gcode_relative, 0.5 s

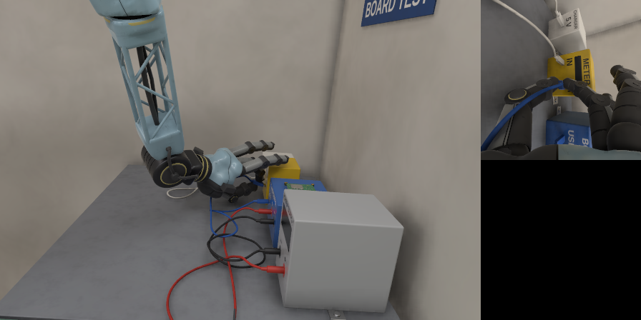R 948 -41 55, 93 15 -35, 37 -30 88, 3, tips 0 -14 175, 30 95 176, 0 12 177, -30 95 176. Camera 413 -744 378, 55 79 -29, 83 -55 7

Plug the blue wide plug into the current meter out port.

G91 G1 X0.8 Y1.6 Z-1.9 A-3.7 B1.9 C-7.6 S0.0
